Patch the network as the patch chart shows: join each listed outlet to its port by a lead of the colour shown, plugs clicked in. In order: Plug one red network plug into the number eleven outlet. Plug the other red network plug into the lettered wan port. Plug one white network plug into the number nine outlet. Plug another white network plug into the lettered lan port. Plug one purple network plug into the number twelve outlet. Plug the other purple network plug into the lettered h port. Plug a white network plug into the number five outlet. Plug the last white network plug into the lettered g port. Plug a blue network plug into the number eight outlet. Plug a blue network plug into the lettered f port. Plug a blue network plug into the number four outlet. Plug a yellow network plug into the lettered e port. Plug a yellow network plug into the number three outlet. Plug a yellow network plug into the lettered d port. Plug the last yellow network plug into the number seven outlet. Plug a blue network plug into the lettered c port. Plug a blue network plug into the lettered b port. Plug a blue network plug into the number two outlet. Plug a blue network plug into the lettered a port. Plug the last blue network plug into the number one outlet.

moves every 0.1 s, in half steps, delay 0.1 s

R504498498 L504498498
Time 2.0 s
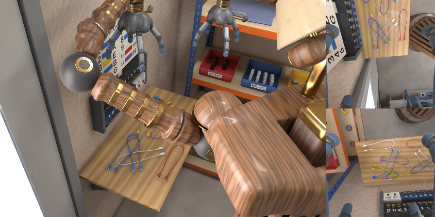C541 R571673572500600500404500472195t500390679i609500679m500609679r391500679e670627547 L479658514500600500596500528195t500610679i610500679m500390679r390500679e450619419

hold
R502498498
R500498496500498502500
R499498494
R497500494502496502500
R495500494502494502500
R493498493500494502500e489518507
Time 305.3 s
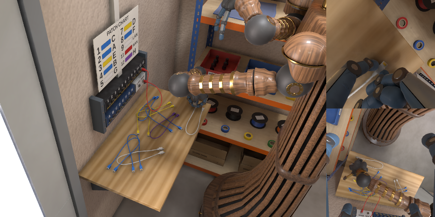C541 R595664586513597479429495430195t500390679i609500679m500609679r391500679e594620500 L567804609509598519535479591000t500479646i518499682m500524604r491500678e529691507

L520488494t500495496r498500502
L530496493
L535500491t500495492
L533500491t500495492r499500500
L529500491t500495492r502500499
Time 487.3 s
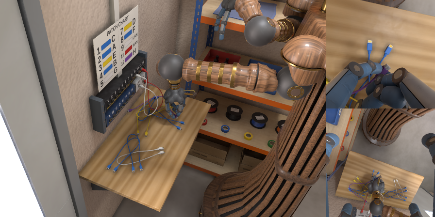C541 R595664586513597479429495430195t500390679i609500679m500609679r391500679e595621500 L533791570513598487553482417000t500479646i510500678m500525605r482500682e517662496

L517448490511480493500
L515458491509482493500
L510468495508488495500
L508480497504492496500
L506490499502496498500
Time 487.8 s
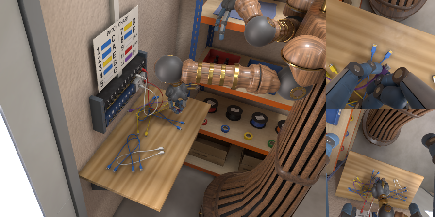C541 R595664586513597479429495430195t500390679i609500679m500609679r391500679e595621500 L537779568519598498564486425000t500479646i510500678m500525604r482500682e514654482

hold
hold
hold
hold
L504488496502496498500
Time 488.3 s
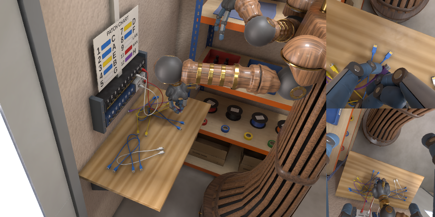C541 R595664586513597479429495430195t500390679i609500679m500609679r391500679e595621500 L537778568519598499565486425000t500479646i510500678m500525604r482500682e514654481

L505476492504492498500
L507460483506486495500
L510446477509482493500
L511432469511478493500
L513420465513474491500
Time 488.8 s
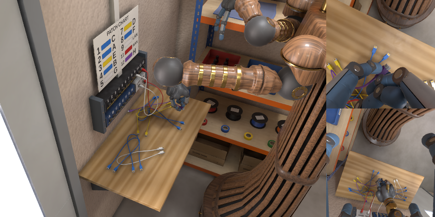C541 R595664586513597479429495430195t500390679i609500679m500609679r391500679e595621500 L538770564522597506572488432000t500479646i510500678m500525604r482500682e513649471

L513418465513472489500e509458403
L513418465513470489500
L511418467515472489500
L509418467517474488500
L503420468519474490500
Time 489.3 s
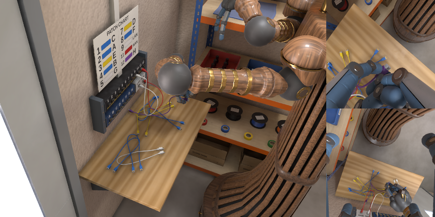C541 R595664586513597479429495430195t500390679i609500679m500609679r391500679e594621500 L541745554526592527588489453000t500479646i510500678m500525604r482500682e517637444

L497420468521476490500
L491420469525478492500
L485420471529478491500
L483420471529478491500
L481422472530480493500e563530396
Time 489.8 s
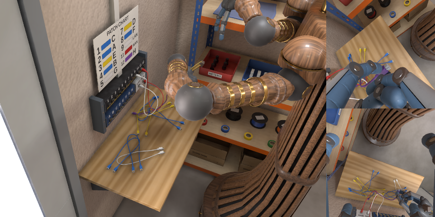C541 R595664586513597479429495430195t500390679i609500679m500609679r391500679e594621500 L539725546524583551595490470000t500479646i510500678m500525604r482500682e529634413

L482424478530482495500
L480424482528486496500
L477424486526490496500
L475428490524494496500
L473430494520498498500
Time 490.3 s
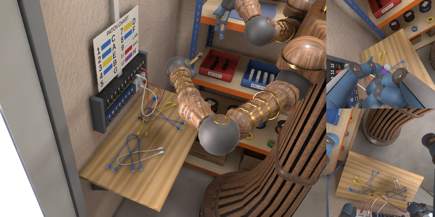C541 R595664586513597479429495430195t500390679i609500679m500609679r391500679e594621501 L532701540518564575598491484000t500479646i509500678m500525604r481501682e545642389

L474432496518500498500
L478438498516500499500e511542489
L482448498514500499500e509532489
L488462499512500499500
L494474501508500499500
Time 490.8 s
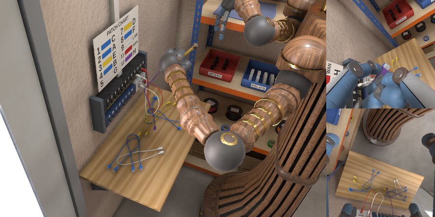C541 R595665586513597479429495430195t500390679i609500679m500609679r391500679e594621501 L525684539518552583598492483000t500479646i509500678m500525604r481501682e550652384

L498486502
hold
hold
hold
hold
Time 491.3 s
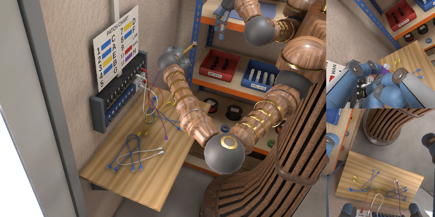C541 R595664586513597479429495430195t500390679i609500679m500609679r391500679e594621500 L524682539519550585598493483000t500479646i509500678m500525604r481501682e551654383

hold
L504498504
hold
hold
hold
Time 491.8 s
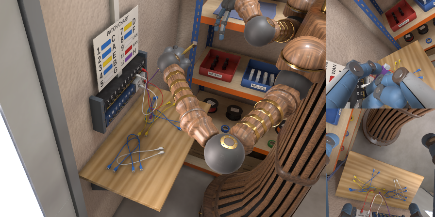C541 R595664586513597480429495430195t500390679i609500679m500609679r391500679e594621500 L524682539518550585598493483000t500479646i509500678m500525604r481501682e550654384

hold
hold
hold
hold
hold
